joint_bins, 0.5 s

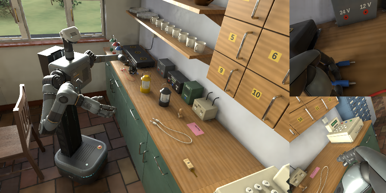R joints 18 44 30 129 72 -88 81, 530 -311 1257, 32 85 -42, 89 -42 -16, 96, tips 17 -13 122, 29 106 124, 6 107 125, -18 107 121. L joints -45 45 49 85 -108 50 -164, 265 705 898, 27 -19 -94, -48 -88 4, 3, tips 18 -28 107, 24 -53 109, 6 -44 75, -13 -40 67. Torso joints 680. Base. Camera 967 -1030 1892, -25 79 -57, 94 35 7

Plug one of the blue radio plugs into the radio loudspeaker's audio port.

128 128 128 128 128 128 128 255 128 128 128 128 128 128 128 128 128 128 128 128 128 128 128 128 128 128 128 0 129 119 126 127 135 125 128 128 125 128 128 125 128 128 128 128
